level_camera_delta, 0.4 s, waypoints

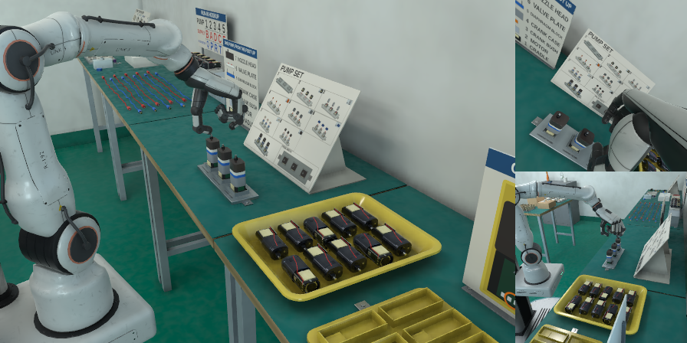R -109 428 1191, 3 100 0, 90 -3 43, 28, tips 23 32 157, 23 101 159, 9 62 105, -14 57 94, -30 56 85. Base. Camera 585, -1 42 91, 100 2 0

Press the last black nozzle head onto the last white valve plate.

R484458479500500500530t498479520i498521520m500500500r500500500l500500500 B500500500
